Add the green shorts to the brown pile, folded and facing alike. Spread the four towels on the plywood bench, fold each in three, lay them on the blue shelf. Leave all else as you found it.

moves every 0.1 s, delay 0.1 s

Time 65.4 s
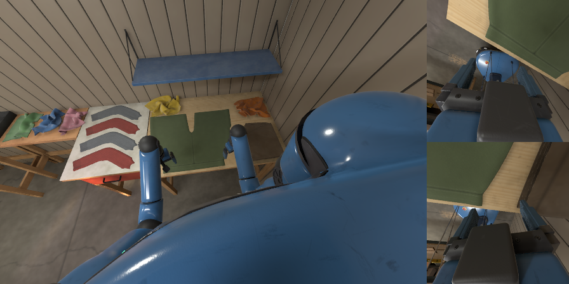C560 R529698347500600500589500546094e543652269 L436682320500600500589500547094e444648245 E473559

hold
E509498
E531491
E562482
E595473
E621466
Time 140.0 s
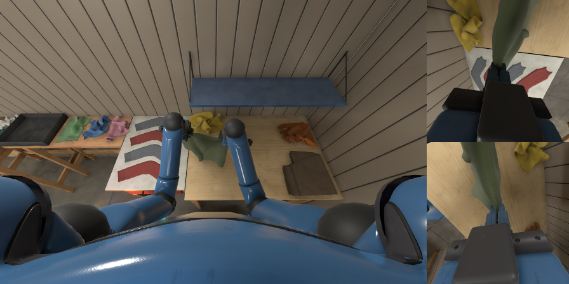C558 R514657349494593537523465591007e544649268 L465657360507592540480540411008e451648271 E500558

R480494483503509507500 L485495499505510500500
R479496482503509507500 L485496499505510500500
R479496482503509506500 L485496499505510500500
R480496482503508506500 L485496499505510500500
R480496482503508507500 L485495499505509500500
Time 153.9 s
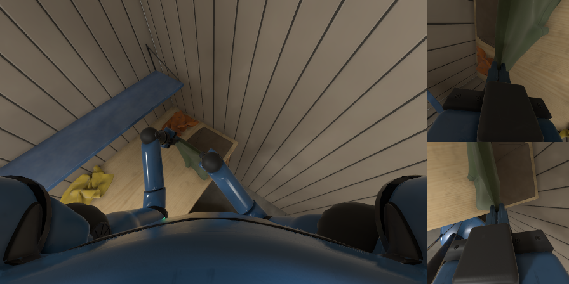C558 R492672333487587548560468574006e550652251 L450672362525584548449554432007e445651260 E500558

R507514510499501498500 L506513510499500501500
R508512510499501498500 L508511511
R509509512499501498500 L509509512499500500500
R511508513499501497500 L509507513499500500500
R510507513499501497500 L510506514499500501500
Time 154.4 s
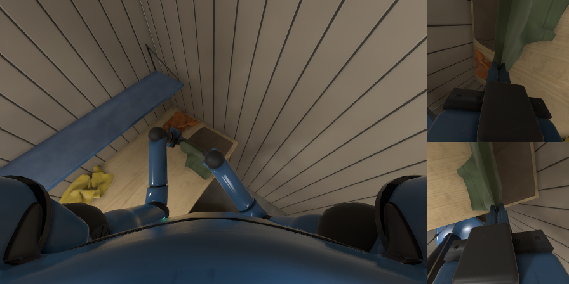C558 R496679339491588546559468574006e549652253 L454679368524585546450552431007e445650265 E500558

R510505514499501498500 L510506514499500501500
R511505514498500497500 L510505514
R511505514498501497500 L510504514498501500500
R511505514499501497500 L510505514
R510506514499501497500 L510506514499500501500
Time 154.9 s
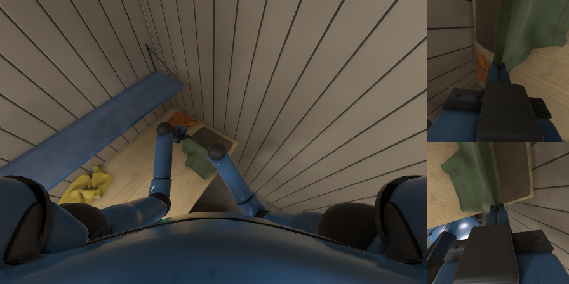C558 R502682347496590543558467574006e547651258 L459682377524587543449549430007e446648274 E500558

R510506513499501498500 L510507514499500501500
R510507513499501498500 L510508513499500500500
R510509513499501497500 L509508512499500500500
R509509512499501497500 L508509512498500501500
R509510511499501498500 L508510512
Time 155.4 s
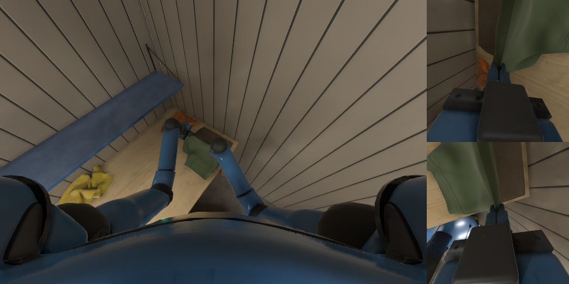C558 R507687354501591541557466574006e545650262 L465687384523588541448547428007e448645281 E500558

R509511512499501498500 L509511512499500500500
R508511511499500497500 L509511511
R508511510499500498500 L508510511499501501500
R507509508499501498500 L506509508
R505506506 L504506506500500500500
